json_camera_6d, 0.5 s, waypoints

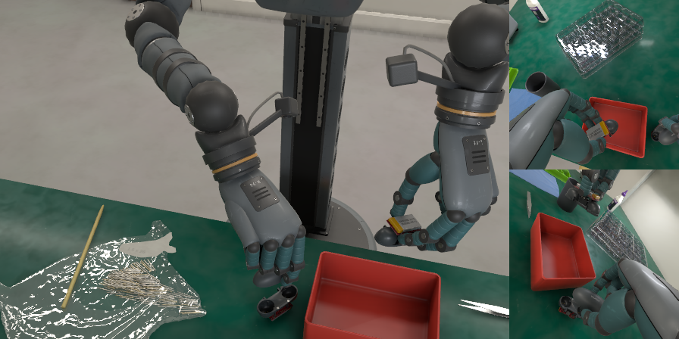R 28 127 713, 2 83 56, 60 44 -67, 15, tips 15 26 124, 15 66 126, 6 45 63, -10 42 56, -22 42 51. L 176 63 646, -37 55 75, -35 -83 44, 17, tips 15 -29 124, 24 -61 126, 6 -62 125, -10 -43 56, -22 -42 51. Camera 651, -1 -75 -66
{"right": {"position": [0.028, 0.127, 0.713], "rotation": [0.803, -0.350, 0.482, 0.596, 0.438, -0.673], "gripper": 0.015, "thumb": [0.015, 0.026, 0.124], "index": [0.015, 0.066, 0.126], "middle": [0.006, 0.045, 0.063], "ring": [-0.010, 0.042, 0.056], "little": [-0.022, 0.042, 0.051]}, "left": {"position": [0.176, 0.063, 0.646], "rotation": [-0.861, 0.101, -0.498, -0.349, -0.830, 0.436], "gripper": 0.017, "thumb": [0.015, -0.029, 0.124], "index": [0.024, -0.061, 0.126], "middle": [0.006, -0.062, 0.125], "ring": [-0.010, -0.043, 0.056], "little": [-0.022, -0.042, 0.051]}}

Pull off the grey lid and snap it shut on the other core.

{"right": {"position": [0.033, 0.152, 0.730], "rotation": [0.791, -0.329, 0.517, 0.612, 0.442, -0.655], "gripper": 0.000, "thumb": [0.016, 0.035, 0.122], "index": [0.016, 0.057, 0.124], "middle": [0.006, 0.045, 0.063], "ring": [-0.010, 0.042, 0.056], "little": [-0.022, 0.042, 0.051]}, "left": {"position": [0.213, 0.086, 0.631], "rotation": [-0.865, 0.321, -0.387, -0.482, -0.747, 0.458], "gripper": 0.002, "thumb": [0.016, -0.039, 0.122], "index": [0.023, -0.056, 0.124], "middle": [0.006, -0.058, 0.123], "ring": [-0.010, -0.043, 0.056], "little": [-0.022, -0.042, 0.051]}}
